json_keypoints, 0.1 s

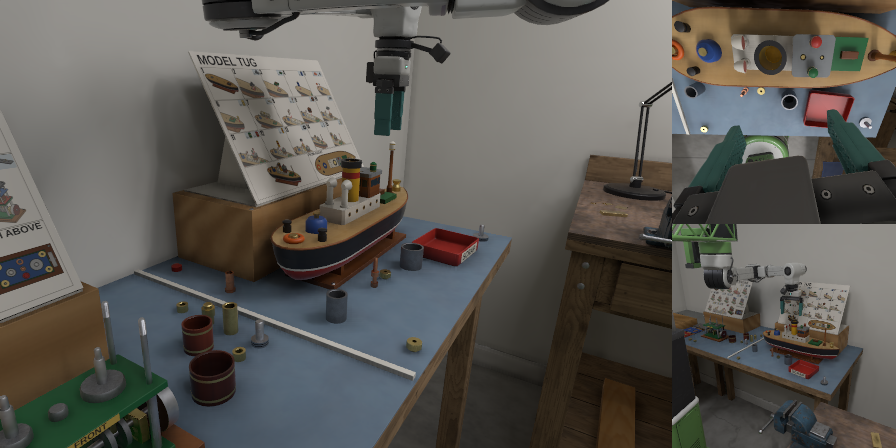R 559 -286 283, 0 0 -100, -1 -100 0, 94. Base. Camera 389 567 376, 29 -90 -32, -95 -31 3
{"arm": {"points": [559.1, -286.7, 403.4, 560.0, -229.6, 283.6, 558.6, -343.3, 283.3]}, "base": [0.0, 0.0, 0.000]}

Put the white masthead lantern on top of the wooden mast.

{"done": true}
